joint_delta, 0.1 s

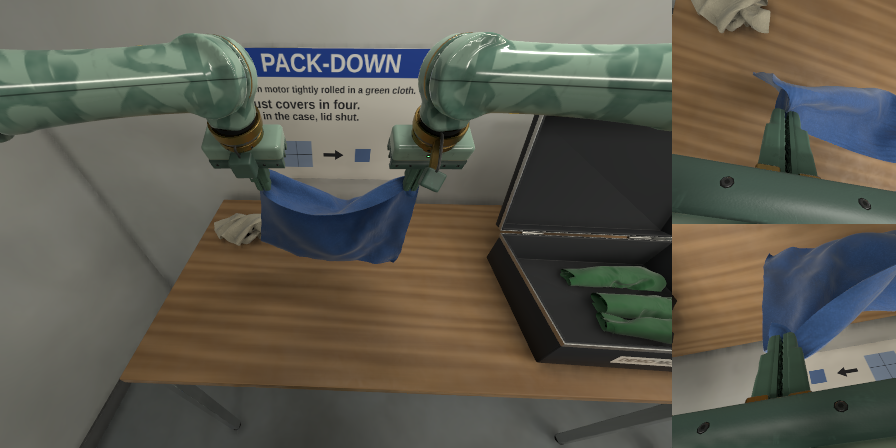R joints 116 34 -100 104 114 -95 99, 521 -137 379, 39 0 -92, 0 100 0, 2. L joints 113 34 -98 102 115 -97 99, 526 136 376, 38 0 -93, 1 -100 0, 2. Torso joints 400. Base. Head 0 43. Camera 129 0 642, 73 0 -68, 0 -100 0

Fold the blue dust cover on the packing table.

R502507501501504497493501 L501510503505498500491501
